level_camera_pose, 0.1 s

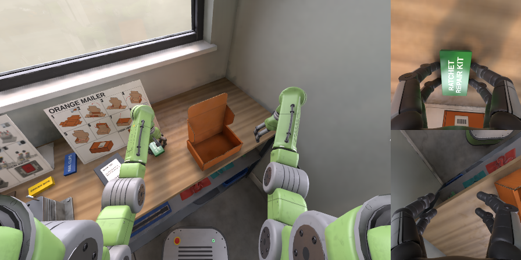R 359 617 434, 0 100 0, -100 0 1, 80, tips 18 -48 147, 18 48 147, -18 48 146, -18 -49 147. L -215 696 426, 0 100 0, -80 0 -60, 57, tips 19 36 147, 18 -37 147, -18 -36 147, -18 36 147. Base. Head 0 52. Camera 1561, 0 79 62, 100 0 0
R590654359500600500400500501080t500500500i500500500m500500500r500500500 L446674357500600500420500440057t500500500i500500500m500500500r500500500 B500500500 E500500

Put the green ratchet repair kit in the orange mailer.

Ri500500501m500500501 L446674356500600500420500440037t500494499i500508499m500508499r500492499
